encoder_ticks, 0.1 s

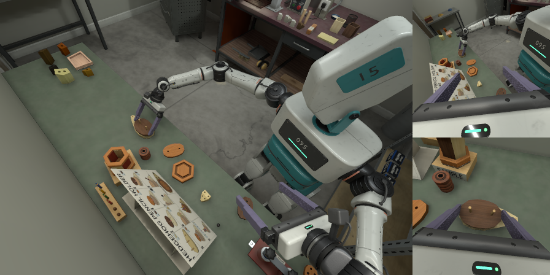R joints 60 72 -65 61 -73 49 -37, 595 -573 892, 62 16 -77, 25 -97 -1, 120. L joints 89 33 -36 83 120 -101 143, 433 81 1267, -11 -79 -60, -97 21 -10, 128. Torso joints 352. Base. Camera 678 119 1789, -33 -43 -84, -86 51 7
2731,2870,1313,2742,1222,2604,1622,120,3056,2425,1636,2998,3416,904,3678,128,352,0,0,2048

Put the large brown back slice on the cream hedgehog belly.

2721,2857,1306,2729,1216,2593,1616,110,3057,2422,1634,2993,3414,903,3676,128,352,0,0,2048
